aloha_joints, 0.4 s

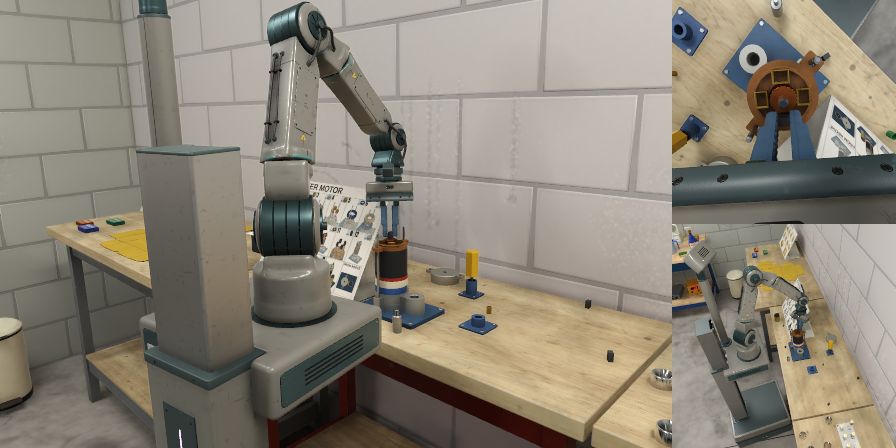R joints -38 19 -37 121 6 53 -39, 432 21 189, -14 -11 -98, -60 80 0, 12. Torso joints 579. Base. Camera -626 -652 500, 76 61 -22, 62 -79 -3
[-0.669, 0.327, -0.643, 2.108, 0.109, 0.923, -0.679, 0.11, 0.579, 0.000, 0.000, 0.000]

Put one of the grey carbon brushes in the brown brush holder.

[-0.669, 0.327, -0.643, 2.108, 0.108, 0.922, -0.678, 0.24, 0.579, 0.000, 0.000, 0.000]
